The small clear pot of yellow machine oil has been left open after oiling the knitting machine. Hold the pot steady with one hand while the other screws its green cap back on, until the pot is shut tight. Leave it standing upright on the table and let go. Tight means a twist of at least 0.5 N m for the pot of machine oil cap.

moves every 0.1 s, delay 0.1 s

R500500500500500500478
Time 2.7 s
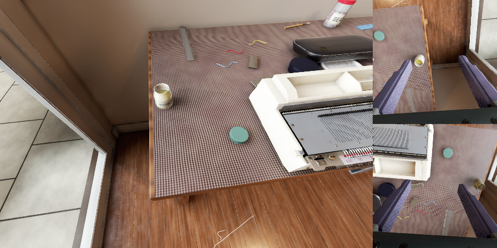C556 R543503299500600500401500486080e585463269 L472503286500600500401500486080e427458257

R499502500 L501503501501496499500
R499505499 L502507503504491498500e495497497
R498510498500499500500e503499498 L503514505507482496500e490499494
R497514497500498500500e504496497 L504519507511474494500
R497517497500498500500e504495497 L505523509512468491500
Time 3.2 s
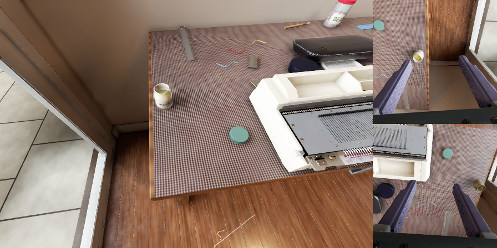C556 R543506299500600500401500485058e586463269 L473506288503600507405505470080e425457255

R496520497500498500500e503498499 L507526510513465488500e485523490
R495523496500498500500e501507499 L507527511513464486500e486527489
R494526495500497500500 L507526510512464484500
R493529495500497500500 L507525510511465482500
R493531495500497500500 L506526510511466480500
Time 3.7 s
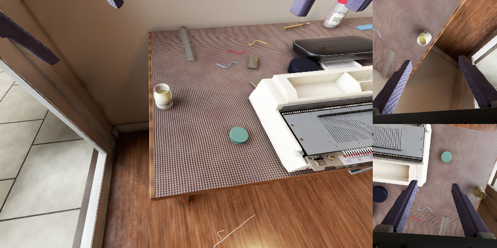C556 R540517297500600500402500481058e587465268 L476519292513594532440533427080e418468251

R493531495500497500500 L506526511510466478500
R493531494500497501500 L506526511509467476500
R493531495500497501500 L507525510508469474500
R494531495500497500500 L507524510508470473500e501547471
R494529495501497500500 L507523509507473473500e507554465
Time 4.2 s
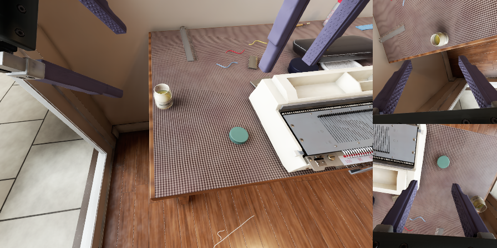C556 R537532294500600500403500476058e586472268 L479532297523580555502556417080e415483242

R495527495501497500500 L507522509506475474500e515558458
R494525495500497500500 L506520509506478474500e524555452
R494526496500497500500 L505521509506478472500e534554444
R494526496500497500500 L504523509505477469500e544548441
R495525496 L505525509504478466500e550538446
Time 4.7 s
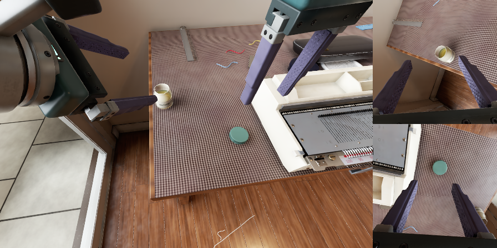C556 R534545292500600500404500472058e584477268 L482541302531562573557549434080e423509222

R496521497500498500500 L505525509504479465500e550526455
R496518497 L504523508504482467500e545516468
R497514497500498501500 L504520507504485469500e538509479
R497510498 L503515506503490476500e525505491
R499507500501499500500 L502510504502493483500
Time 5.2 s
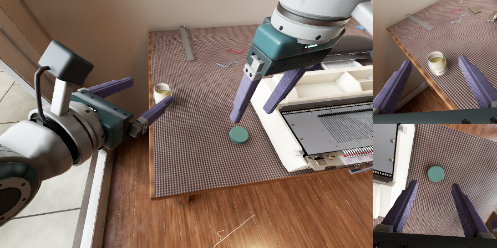C556 R532554290500600500405500468058e581482267 L484553305535539585591510459080e444521203

R499505500 L501504503501496491500
L501501501
R500500500
hold
hold
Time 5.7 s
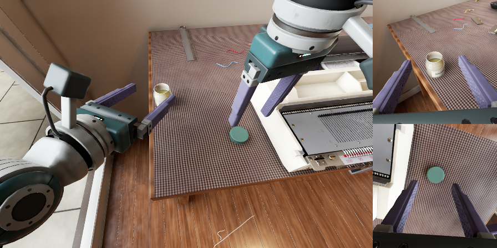C556 R532556290500600500405500468058e581483267 L485554306535534587593500463080e448521202

R500506500 L500507501
R500515500 L501517503
R499525500 L502528508
R499531500 L505534514500501500492
R500529500 L506531519
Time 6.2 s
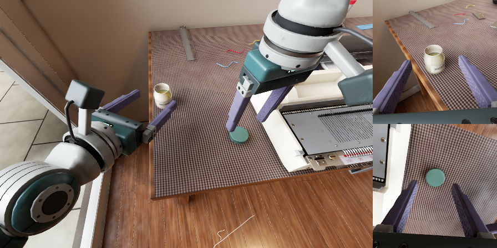C556 R532562290500600500405500468058e580485267 L485562308535534587593500463080e447521205

R500523500 L507522521500500500484e503494537
R500516500 L506513519e504493532
R500513500 L506508517e504493527
R500510500 L504504512e504494519
Le502497509
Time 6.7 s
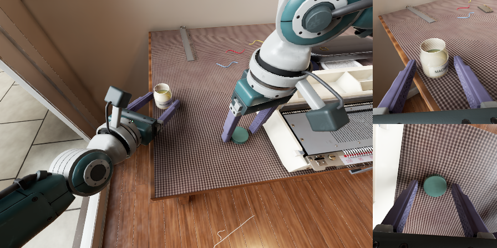C556 R532572290500600500405500468058e577490266 L488570317535533587593500463064e449519222

L500501501
R500500500500500500460 L500501500499500501460
R500500500500500500460 L500500500499500501460
R500500500500500500460 L501500500500500500460
L500500500500500500460
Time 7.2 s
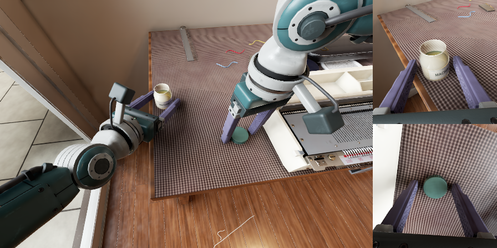C556 R532573290500600500405500468056e576491266 L489570318535535587593500463057e450518224

R500500500500500500460 L500500500500500500460
R500500500500500500460 L500500500500500500460
R500500500500500500490 L500500499500500500490
R500500500500500500490 L500500500500500500490
R500500500500500500490 L500500500500500500490
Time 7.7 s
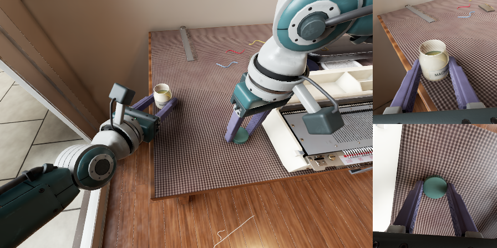C556 R532573290500600500405500468039e576491266 L489570318535534587593500463043e450518224

hold
hold
hold
hold
R500489500 L503498497
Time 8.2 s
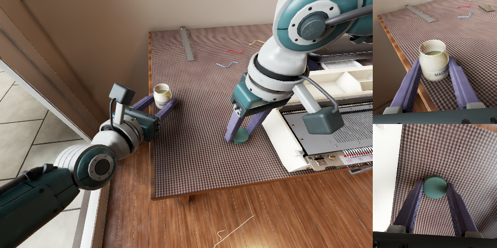C556 R532573290500600500405500468039e576491266 L489570318535534587593500463043e450518224

R499477500 L506496494
R495463503 L509496491
R488458505 L509498490
R472463511 L508500489
R459476516 L509500489
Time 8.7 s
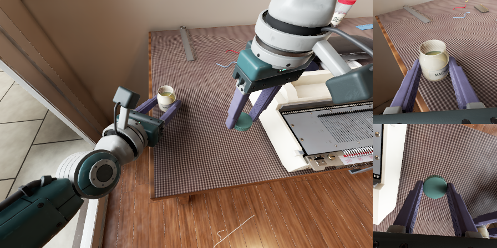C556 R530561291500600501405500468039e578486268 L491569315535535587593500463043e452520219

R449489519 L509500488
R447496520 L509499489
R448500520 L509500489
R452502519 L508500489
R465507514 L507502491
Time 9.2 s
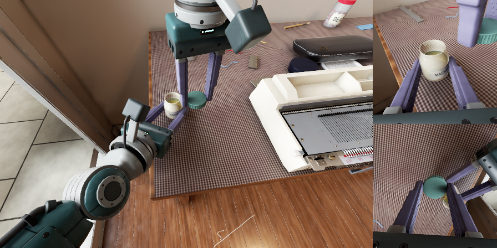C556 R505554301501600499405500468039e554484274 L496569309535535587593500463043e456521213

R479512509 L505503493
R492511505 L503503497
hold
hold
hold
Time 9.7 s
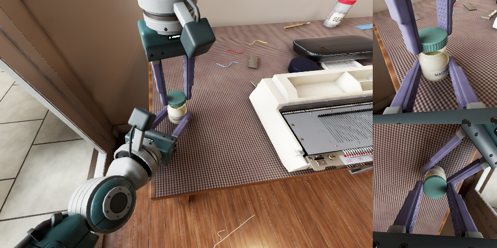C556 R497558304500600500405500468039e540484272 L498570307535534587593500463043e457521211

hold
R499501500499500499500
R498503501498500497500
R497505501498500496500
R498506500
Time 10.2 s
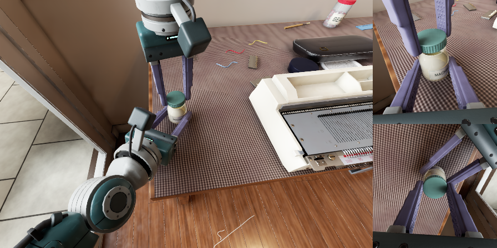C556 R496559304502600499405502468039e537484271 L498570307535534587593500463043e457521211

R501505500
R503504500
R504503501
R504503501
R505502500
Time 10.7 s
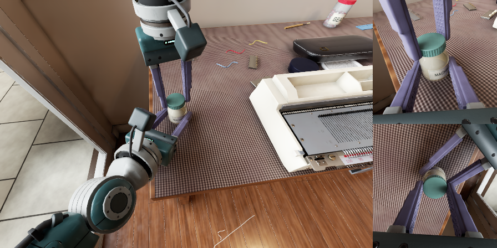C556 R497560304503600498405503468039e534484270 L498570307535534587593500463043e457521211

R504502499501500500500
R503502497501500501500
R501501496501500502500
R500501497501500502500
R499501499 L500500500
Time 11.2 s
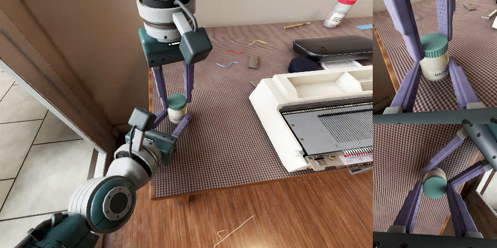C556 R497560304502600499405501468039e538485271 L498570307535534587593500463043e457521211

R499502501500500501500
hold
R500501502
hold
hold
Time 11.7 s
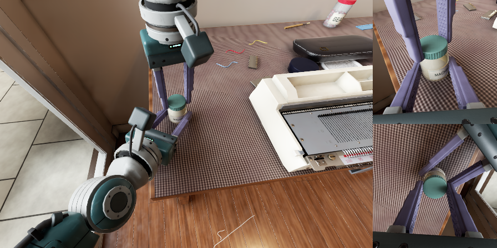C556 R497561304500600500405500468039e539485271 L498570307535535587593500463043e457521211

hold
R500500500500508500500
R500500500500521500500
R499501500500537500500
R499502500500549500500
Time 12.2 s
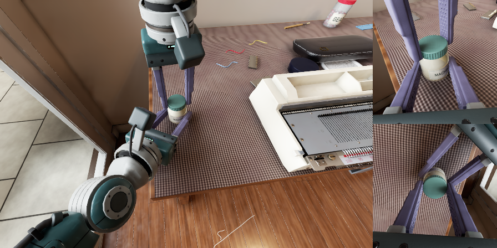C556 R497561304500600500401500485039e539485271 L498570307535535587593500463043e457521211

R499502501500556500500
R499502500500559500500
R499501500501559500500
R499501500501560500500
R499501500501560501500
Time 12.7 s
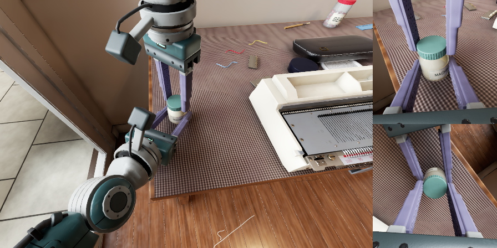C556 R497561304501600500429501570039e538486270 L498570307535534587593500463043e457521211

R499501501500560501500
R499501501500560500500
R499501501500559500500
R499500501501559500500
R500500501501560500500
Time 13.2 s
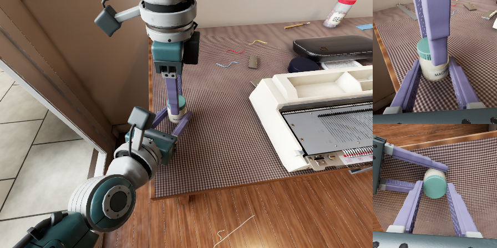C556 R497561304500600499519500598039e538487270 L498570307535535587593500463043e457521211

R499501501500560500500
R500501500500560500500
R500501500500559500500
R500501500501559500500
R500501501500560500500
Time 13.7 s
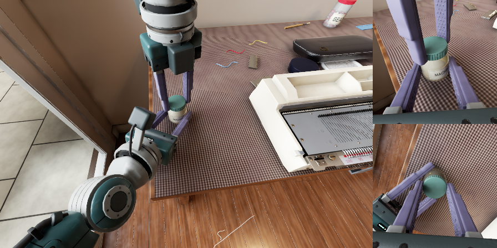C556 R497561304500600500593500538039e538489269 L498570307535535587593500463043e457521211

R500501501500560500500
R500501501500560500500
R500501501500559500500
R500501501500557500500
R500500501500551500500
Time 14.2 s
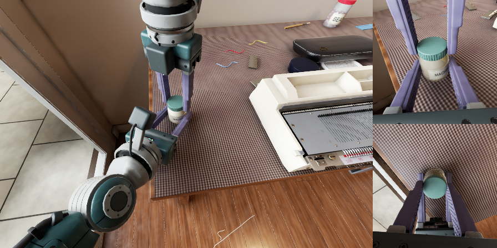C556 R497562304500600500588500452039e538490268 L498570307535535587593500463043e457521211

R500501501500544500500
R500501500500534500500
R500501500500526500500
R500501500500518500500
R500501500500511500500
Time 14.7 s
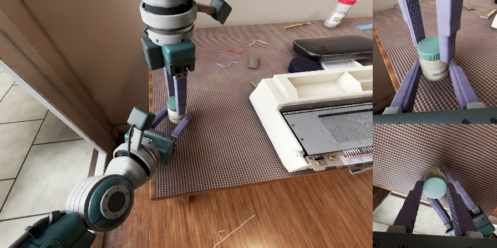C556 R497562304500600500538500407039e538491268 L498570307536535587592501462043e456521211

R500501500500506500500
hold
hold
R500501501500502500523 L500500500500498499526
hold
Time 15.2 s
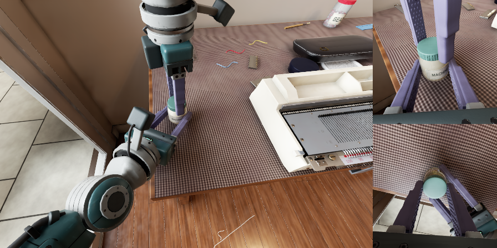C556 R497562304500600500532500405039e537491267 L498570307536535587592500461042e456521212

hold
hold
hold
hold
hold
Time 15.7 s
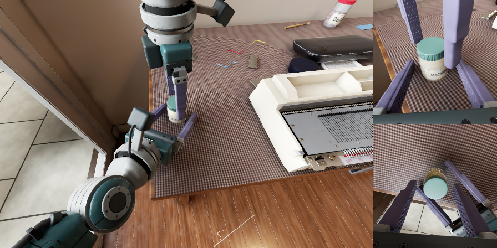C556 R497562304500600500531500405062e537491267 L498570307535534587593500462068e456521211

hold
R500498500 L499499498
R500490499 L497498492
R500479500 L494495485
R500468500 L491491477
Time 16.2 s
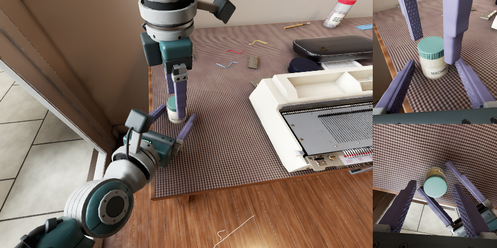C556 R497560304500600500531500405062e537491268 L497570305535534587593500463068e456522210

R501462500 L489486472
R500467499 L489482472
R500475500 L490479475
R500487500 L493480482
L495485488
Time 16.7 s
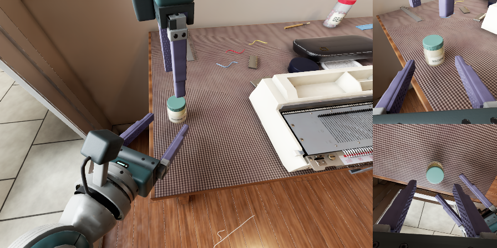C556 R497545304500600500531500405062e541487271 L492562293535535587593500463068e456521193

L498491495
hold
hold
hold
hold
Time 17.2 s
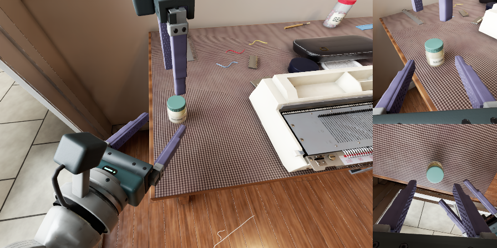C556 R497544304500600500531500405062e542486271 L491559291535534587593500463068e456520188

hold
hold
hold
hold
hold
